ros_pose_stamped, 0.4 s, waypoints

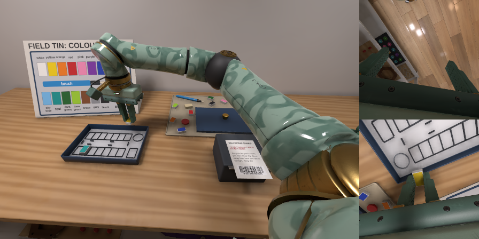R 624 -234 66, -1 -1 -100, 88 48 -1, 18. L 338 308 105, -2 0 -100, 0 100 0, 110. Base. Head -46 37. Camera 221 -63 368, 55 -57 -61, -72 -69 0
right_pose: {position: {x: 0.6238, y: -0.2338, z: 0.0655}, orientation: {x: -0.510, y: -0.860, z: 0.006, w: 0.003}}
right_gripper: {position: 0.0177}
left_pose: {position: {x: 0.3378, y: 0.3077, z: 0.1054}, orientation: {x: 0.001, y: -1.000, z: 0.000, w: 0.012}}
left_gripper: {position: 0.1100}
base: {forward: 0.0000, left: 0.0000, turn_left: 0.000}
head: {pan: -0.808, tilt: 0.654}

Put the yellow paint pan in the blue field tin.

right_pose: {position: {x: 0.6795, y: -0.1540, z: 0.0626}, orientation: {x: -0.441, y: -0.898, z: 0.003, w: -0.001}}
right_gripper: {position: 0.0000}
left_pose: {position: {x: 0.3377, y: 0.3079, z: 0.1053}, orientation: {x: 0.001, y: -1.000, z: 0.001, w: 0.012}}
